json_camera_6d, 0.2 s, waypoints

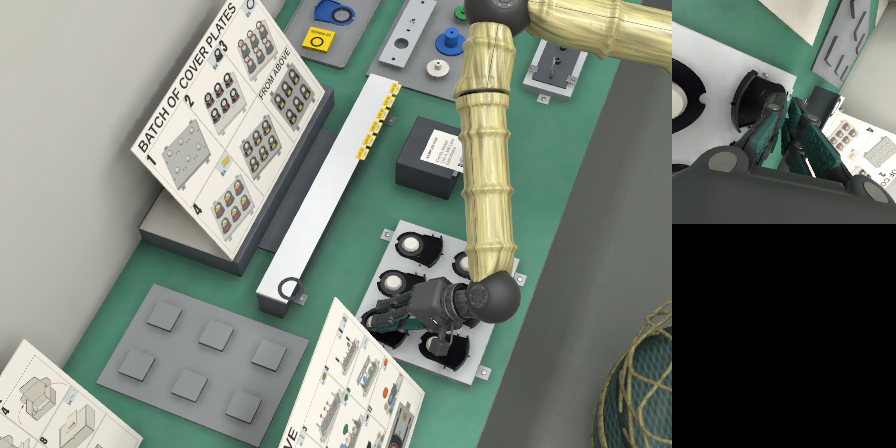R 86 159 1870, -71 19 67, -64 -55 -53, 6. Base. Camera 1716, -4 -54 -84
{"arm": {"position": [0.086, 0.159, 1.870], "rotation": [-0.273, 0.811, -0.517, -0.644, -0.553, -0.528], "gripper": 0.006}, "base": [0.000, 0.000, 0.000]}

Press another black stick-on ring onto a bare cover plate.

{"arm": {"position": [0.086, 0.160, 1.871], "rotation": [-0.275, 0.811, -0.516, -0.645, -0.554, -0.527], "gripper": 0.007}, "base": [0.000, 0.000, 0.000]}
